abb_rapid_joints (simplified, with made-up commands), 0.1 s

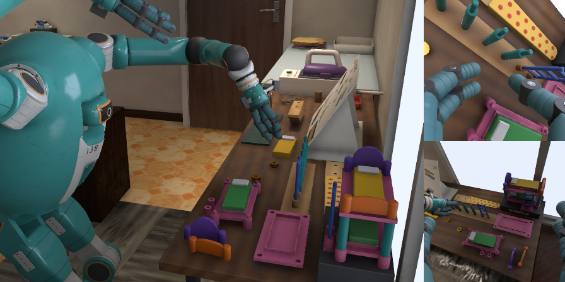R joints 65 114 19 130 -75 73 -36, 404 -237 484, 83 24 -50, 24 -97 -8, 126, tips 0 -75 146, 12 74 147, -12 74 147. L joints 100 50 -63 96 -116 77 6, 630 67 149, 49 -15 -86, 36 -86 35, 30, tips 0 24 145, 12 -23 146, -12 -23 146. Torso joints 410. Base. Camera 611 -1115 599, -12 92 -37, 99 13 -1
T_ROB_R: MoveAbsJ [64.9,113.5,18.5,129.9,-75.3,73.5,-36.1], v10, fine, tool0;
T_ROB_R: g_MoveTo 126.1;
T_ROB_R: Set_thumb [0.0,-74.9,145.6];
T_ROB_R: Set_index [11.5,73.6,146.7];
T_ROB_R: Set_middle [-11.5,73.6,146.7];
T_ROB_L: MoveAbsJ [99.7,49.9,-62.8,96.0,-116.1,77.1,5.7], v10, fine, tool0;
T_ROB_L: g_MoveTo 29.9;
T_ROB_L: Set_thumb [0.0,24.0,145.1];
T_ROB_L: Set_index [11.5,-23.0,146.5];
T_ROB_L: Set_middle [-11.5,-22.9,146.5];
Set_torso [410.2];
Set_base [0.0,0.0,0.0];

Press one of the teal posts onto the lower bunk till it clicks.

T_ROB_R: MoveAbsJ [64.8,113.7,18.5,129.9,-75.3,73.4,-36.1], v10, fine, tool0;
T_ROB_L: MoveAbsJ [98.1,54.1,-63.1,97.9,-118.3,71.9,-3.2], v200, fine, tool0;
T_ROB_L: g_MoveTo 30.4;
T_ROB_L: Set_thumb [0.0,24.3,145.1];
T_ROB_L: Set_index [11.5,-23.3,146.1];
T_ROB_L: Set_middle [-11.5,-23.2,146.1];
Set_base [0.1,0.0,0.0];
